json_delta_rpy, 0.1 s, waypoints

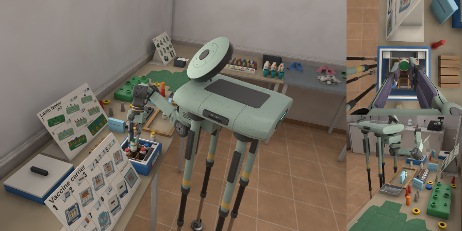R 371 278 164, -11 32 -94, 94 33 0, 21. Base. Camera -356 994 949, 48 -70 -53, -80 -60 7

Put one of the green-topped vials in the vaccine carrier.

{"arm": {"position": {"x": 0.0, "y": 0.0, "z": -40.0}, "rotation": {"roll": 0.4, "pitch": -0.1, "yaw": -0.5}, "grip": 0.10}, "base": {"forward": 0.1, "left": -0.3, "turn_left": 0.0}}
